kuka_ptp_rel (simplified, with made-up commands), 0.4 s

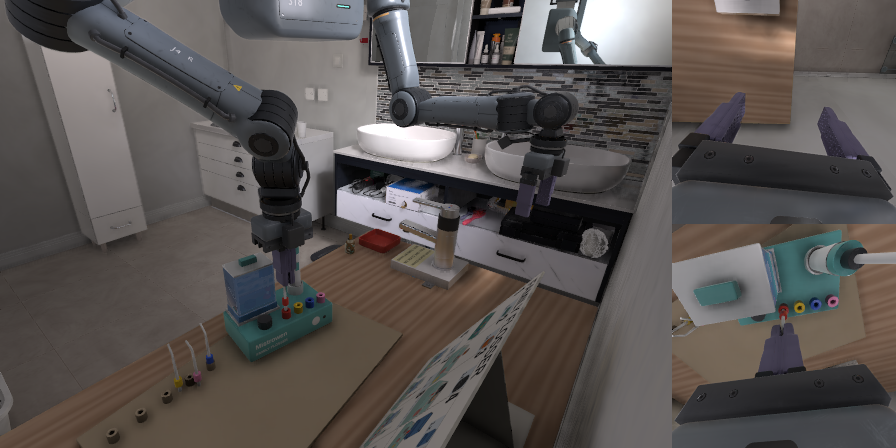R joints 54 56 -99 107 -56 -29 136, 323 -282 954, 0 0 -100, 4 100 0, 3. L joints 15 1 1 85 5 -99 -6, 518 266 1013, 0 0 -100, 0 100 0, 94. Torso joints 671. Base. Camera 823 -595 1320, -69 60 -41, 65 76 0

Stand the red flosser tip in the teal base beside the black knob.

R: PTP_REL {A1 -1.48, A2 -1.22, A3 -0.32, A4 -2.53, A5 2.19, A6 -0.13, A7 -1.80}
R: GRIP(0.0)
